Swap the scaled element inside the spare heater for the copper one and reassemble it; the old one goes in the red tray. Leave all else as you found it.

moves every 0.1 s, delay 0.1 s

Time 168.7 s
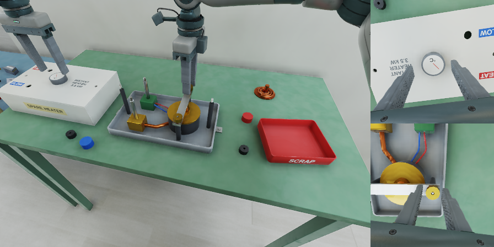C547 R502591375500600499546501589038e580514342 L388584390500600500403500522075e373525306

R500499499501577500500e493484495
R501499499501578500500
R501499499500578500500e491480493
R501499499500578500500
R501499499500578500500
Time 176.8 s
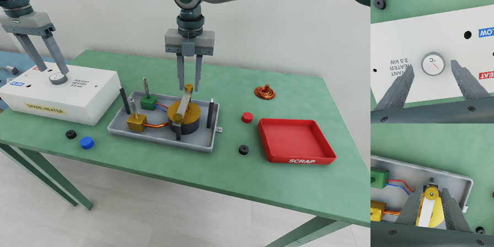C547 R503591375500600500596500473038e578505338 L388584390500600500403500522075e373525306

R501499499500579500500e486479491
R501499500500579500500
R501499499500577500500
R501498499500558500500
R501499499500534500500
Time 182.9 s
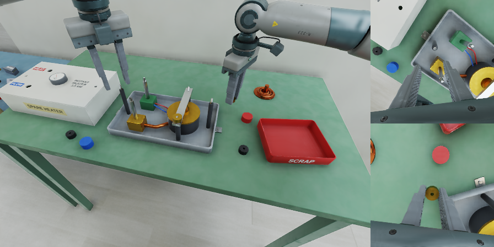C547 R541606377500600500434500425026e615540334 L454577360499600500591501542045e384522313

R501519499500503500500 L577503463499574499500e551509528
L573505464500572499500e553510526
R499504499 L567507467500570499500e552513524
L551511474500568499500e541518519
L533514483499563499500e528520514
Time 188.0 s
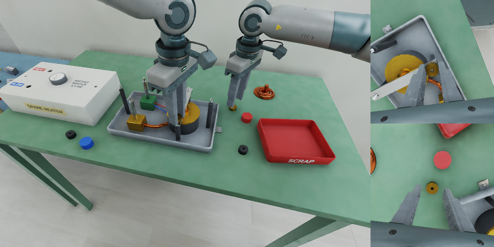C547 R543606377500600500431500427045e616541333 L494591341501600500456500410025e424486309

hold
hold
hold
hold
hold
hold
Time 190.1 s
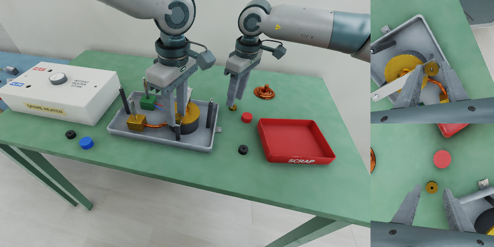C547 R543606377500600500431500427045e616541334 L493591341500600500435500424038e423487310

L499499499500578499500
L499499499500579499500e485531516
L499499499500578500500
L499500499500579500500
L500500499500578500500e491529513
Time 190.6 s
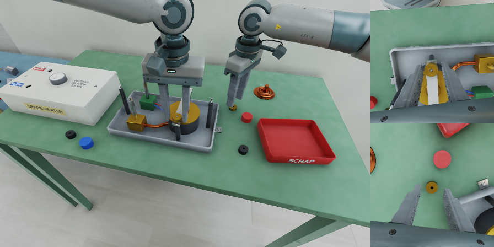C547 R543606377500600500431500427045e616540334 L493591341500600500403500525038e415500317

L499500499500579500500
L499499499501579500500e494525510
L499499499500579500500
L499499499500578500500e495524509
L499499499500577500500
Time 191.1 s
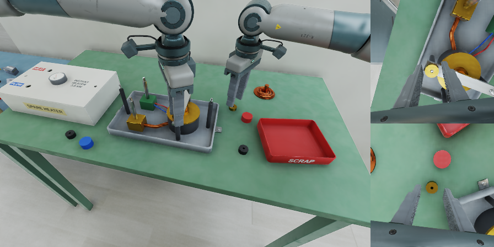C547 R543606377500600500431500427045e616540334 L493591341500600500481500598038e411511322

L499499499500576500500
L499500499500575500500e497521507
L499500499500575500500
L500499499500575500500
L500499498500575500500e499520506
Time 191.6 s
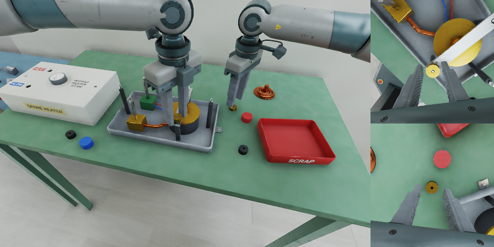C547 R543606377500600500431500427045e616541333 L493591341499600500578501563038e410520325

L499499499500575500500
L499499499500575499500e498517504
L499499499500575499500
L499500499500575500500
L500499499500575500500e501516504
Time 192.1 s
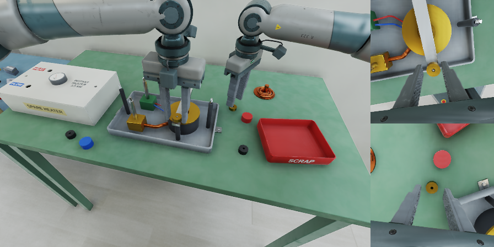C547 R543606377500600500431500427045e616541333 L493591341500600500592500462038e410527327

L500500499500573500500
L500499499500555500500
L499500498500532500500
hold
hold
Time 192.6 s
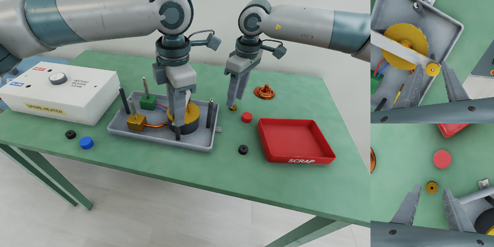C547 R543606377500600500431500427045e616540333 L493591341500600500537500407038e410533328

hold
hold
L499499499500500500462
hold
hold
hold
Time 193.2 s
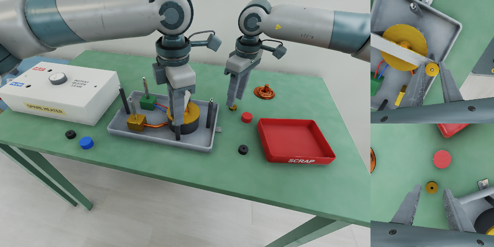C547 R543606377500600500431500427045e616540334 L493591341500600500535500406026e410533328

L499499500501491500500
L499499500501469500500
L499499500501447500500e500490498
L499499500501432500500
L499499500501427500500e499483496
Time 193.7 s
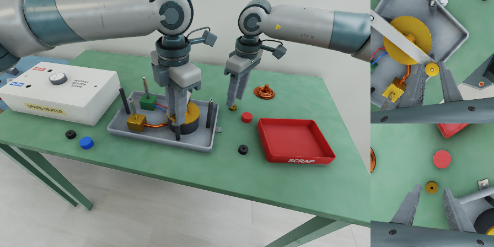C547 R543606377500600500431500427045e616541334 L493591341500600500566500425026e410532328

R499499499 L498499500501425500500
L498499501501424500500
L498498501501424500500e500482495
L498498501500424500500
L497498501500424501500e501479494
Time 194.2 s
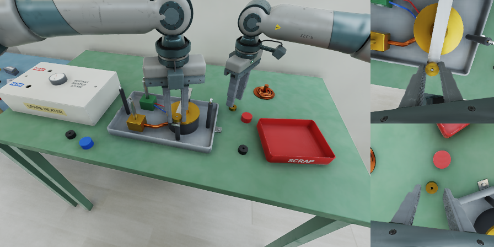C547 R542606377500600500431500427045e615541334 L493591341500600500598500521026e409525327

L497498501500424501500
L497498501500424501500
L497498500500424501500e504479494
L497498500500424501500
L496498500500424502500e506476492
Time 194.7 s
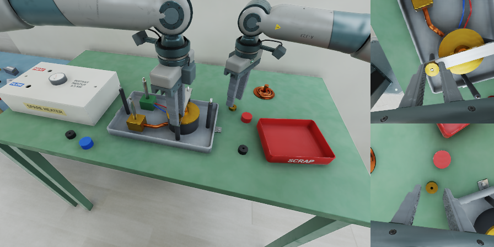C547 R542606377500600500431500427045e615541334 L494591341501600500528500596026e410518324

L496498500500423502500e507476492
L496498499499422501500e508475491
L496498499499421501500e509475491
L496498499499421501500e510474490
L497498499499420501500e511474489
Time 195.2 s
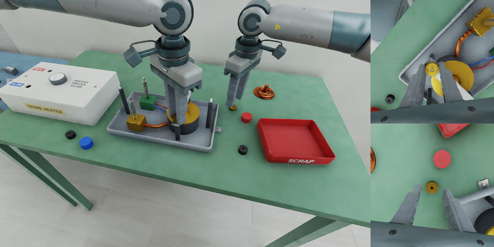C547 R542606377500600500431500427045e615540334 L494591341501600500428500569026e412507320

L497498498499420501500
L497498498499420500500e513474488
L497498498500420500500
L497498498500420500500e518470485
L498497498500420500500
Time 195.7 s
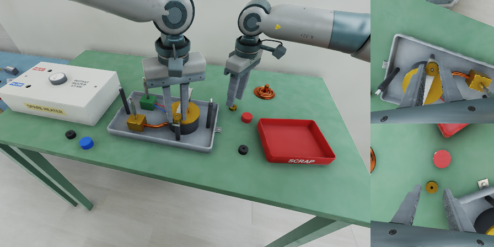C547 R542606376500600500431500427045e615540334 L493591341501600500406501465026e416496315

L498496498500421500500e523469482
L498496498500421500500e526469480
L498496499500436500500e523475483
L499496499500460501500
hold
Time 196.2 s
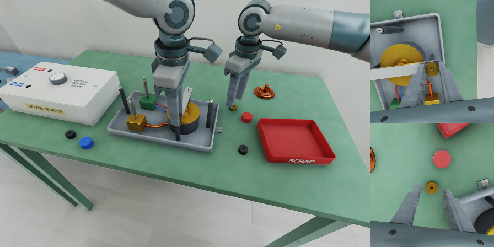C547 R542606376500600500431500427045e615540334 L493591341501600500483500401026e425483308

hold
hold
hold
L499496499500500500512
hold
hold
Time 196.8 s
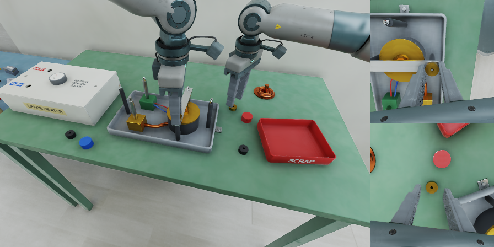C547 R542606376500600500431500427045e615540334 L493591341500600500493500400037e427481306

hold
L499500499500506500500
L499501499500527500500
L500501498500551500500e483524517
L500501498500569500500
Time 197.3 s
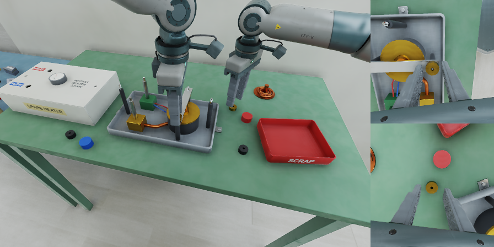C547 R542606377500600500431500427045e615540334 L493590341500600500484500401038e426482307

L500500499500576500500e479533521
L499500499500578500500
L499499499500578500500e483532518
L499499499500578500500
L499499499500578500500e488530515
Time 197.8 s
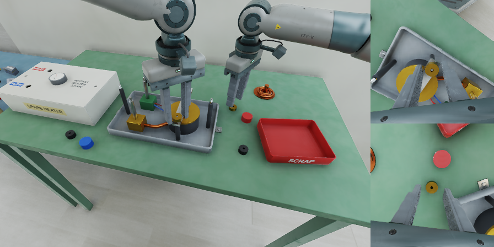C547 R543606377500600500431500427045e616540334 L493591341500600500407500463038e417495315

L499500499500579500500
L499499499500579500500e491529513
L499499499500579500500
L499499499500578500500e494526511
L499500499500578500500
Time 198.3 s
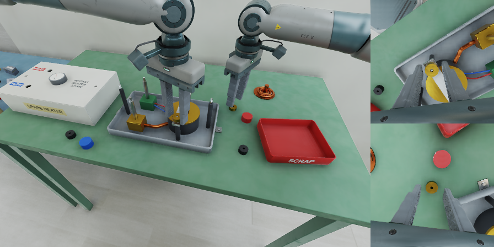C547 R543606376500600500431500427045e616541334 L493591341500600500427500568038e412507320

L499500499500578500500e496524509
L499500499500578500500
L499499499500576500500
L499499499500575500500e498521507
L499499499501575500500
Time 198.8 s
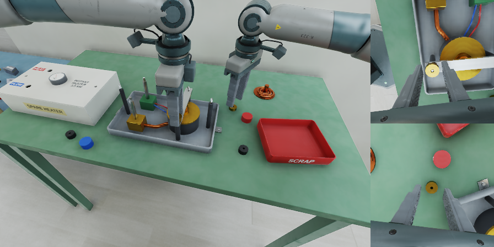C547 R543606376500600500431500427045e616541334 L493591341500600499529501596038e410517324

L499499499501575500500
L500499498500575500500e499520506
L499499499500575500500
L500500499500575500500e500518505
L500499499500575500500
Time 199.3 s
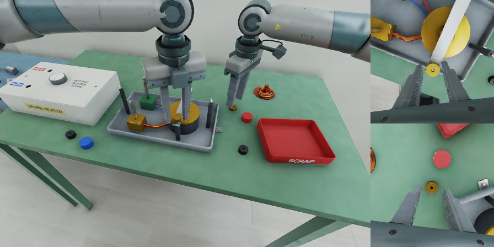C547 R543606376500600500431500427045e616540334 L493591341500600500598500521038e410525326

L499500498500575500500
L499499499500575500500e500517504
L499500499500575500500
L499499499500562500500
L500499499500539500500
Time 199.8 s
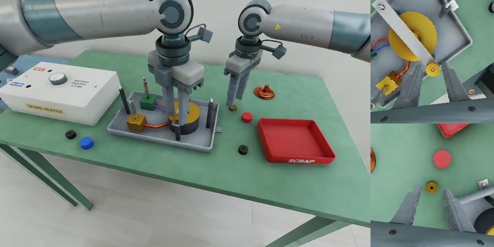C547 R543606376500600500431500427045e616541333 L493591341500600500565500424038e410531328

L500499499500518500500
L499499499
hold
hold
L499499499500500499462
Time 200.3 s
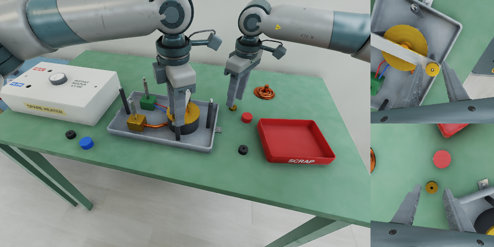C547 R543606376500600500431500427045e616541334 L493591341500600500535500406038e410534329

hold
hold
hold
L499499499500496500500
L499499499500476500500e500495499
L499499499500453500500
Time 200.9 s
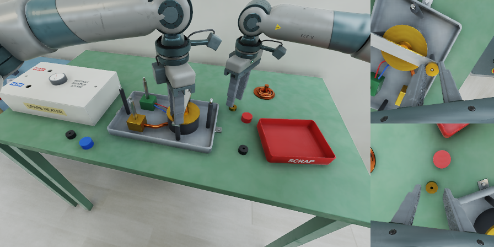C547 R543606377500600500431500427045e616541334 L493591341500600500536500407025e410534329

L499499499500436500500e500486497
L499499499500428500500
L499499500500426500500e500483496
L499499500500425500500
L499499500500425500500
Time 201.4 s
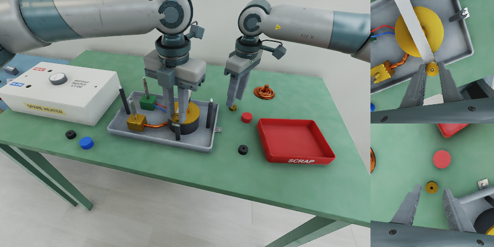C547 R543606377500600500431500427045e616541334 L494591341500600500593500463025e410529327

L498499500500425501500e501484496
L498499500500425501500
L498499500500425501500e501479494
L498499500500425501500
L498499499500425501500
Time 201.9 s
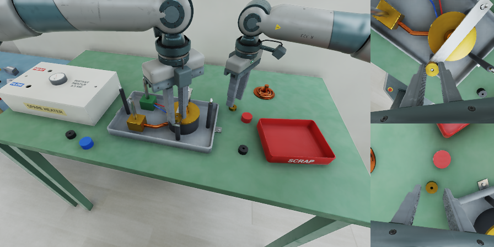C547 R542606377500600500431500427045e615541334 L494591341500600500577500564025e410522326

L498499499500425501500e505480494
L498499499500425501500
L498499499500424501500e506477492
L498499499500423501500
L498499499500422501500e508475491
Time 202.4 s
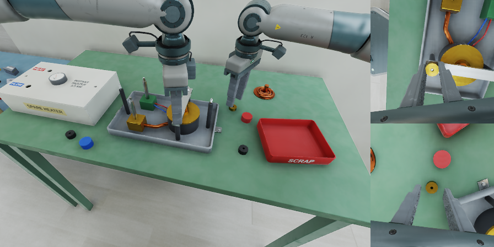C547 R542606377500600500431500427045e615541334 L494591341500600500481500598025e411513323

L498499499499422500500
L498499499500421500500e510473489
L498499499499421500500
L498499499499421500500e513471487
L498499498499421500500
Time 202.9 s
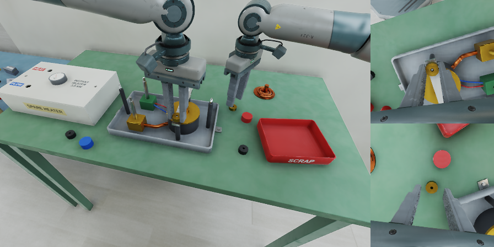C547 R542606377500600500431500427045e615540334 L494591341500600500403500526025e414502318

L498499498500421500500
L499498498500421501500e519471485
L499497498500422501500
L499497499500421501500e525468481
L499496499500431500500
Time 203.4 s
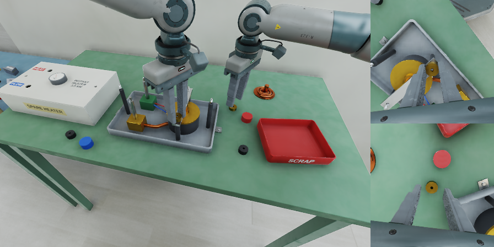C547 R543606377500600500431500427045e616541334 L494591341501600500435500424025e420490312

L499496499500453500500
hold
hold
hold
hold
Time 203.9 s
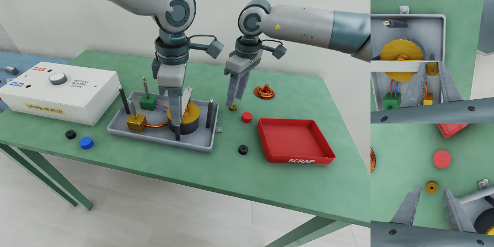C547 R542606376500600500431500427045e615540334 L493590341500600500492500400025e426482307

L499496499500500500513
hold
hold
hold
L499501499500502500500
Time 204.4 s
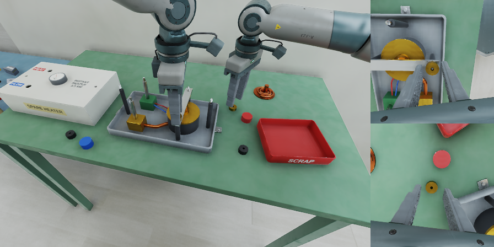C547 R542606377500600500431500427045e616541334 L493590341500600500493500400038e426482307

L499501499500520500500
L499502498500545500500e487520514
L499502498500565500500
L499502498500574500500
L499500499500577500500e481533520
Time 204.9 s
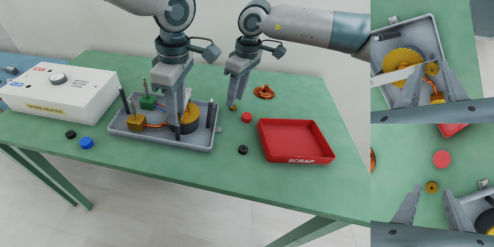C547 R542606377500600500431500427045e615541334 L493590341500600500455500411038e422487310

L499500499500578500500
L499499499500579500500e486531516
L499499499500579500500
L499499499500579500500e490530514
L499499499500578500500
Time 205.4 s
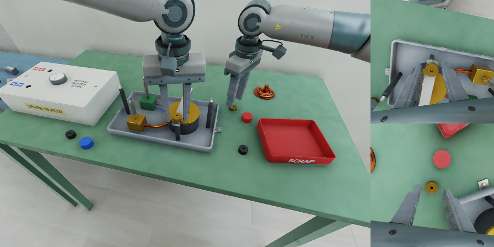C547 R543606377500600500431500427045e616540334 L493591341500600500400500501038e415500317

L499500499500578500500e493527512
L499500499500578500500
L499500499500578500500e495525510
L499499499500577500500
L499499499500576500500
